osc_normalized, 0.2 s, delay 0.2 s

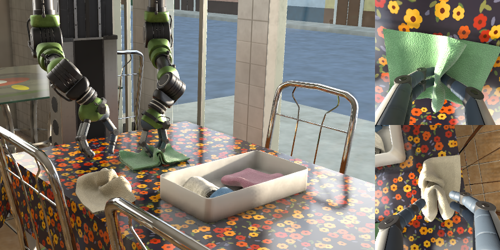R 501 -229 903, 31 0 -95, 0 -100 0, 46, tips 0 -32 146, 12 31 146, -12 31 147. L 347 43 807, 0 0 -100, 0 -100 0, 5, tips 0 12 145, 12 -10 146, -12 -10 145. Base. Camera 1882 -880 1391, -79 55 -26, 57 82 2

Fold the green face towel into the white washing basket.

[0.000, 0.000, 0.000, 0.000, 0.000, 0.000, 0.27, 0.000, 0.000, 0.000, 0.000, 0.000, 0.000, 0.000, 0.000, 0.000, 0.007, 0.010, 0.187, 0.000, 0.000, 0.000, 1.00, 0.000, 0.000, 0.000, 0.000, 0.000, 0.000, 0.000, 0.000, 0.000, 0.000, 0.000, 0.000]
